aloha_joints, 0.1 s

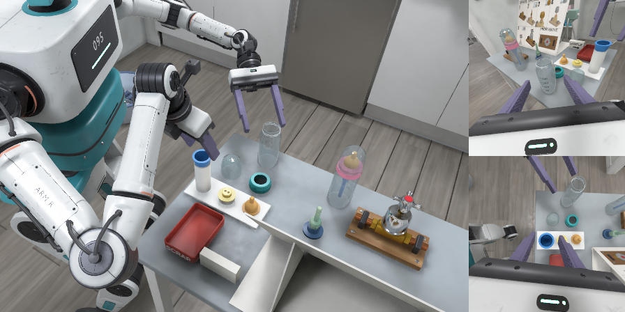R joints 63 35 -54 132 -105 99 25, 368 -54 148, 20 34 -92, 86 -50 0, 61. L joints 31 55 -41 105 -74 44 -52, 502 112 92, 33 -84 -44, -93 -37 -1, 88. Torso joints 344. Base. Camera 513 -672 773, -8 69 -72, 99 14 2
[0.549, 0.957, -0.715, 1.835, -1.299, 0.760, -0.910, 0.69, 1.104, 0.605, -0.936, 2.298, -1.840, 1.719, 0.443, 0.48, 0.344, 0.000, 0.000, 0.000]

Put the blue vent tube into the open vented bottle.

[0.601, 0.852, -0.786, 1.778, -1.398, 0.742, -0.850, 0.69, 1.071, 0.620, -0.955, 2.308, -1.878, 1.694, 0.431, 0.48, 0.344, 0.000, 0.000, 0.000]
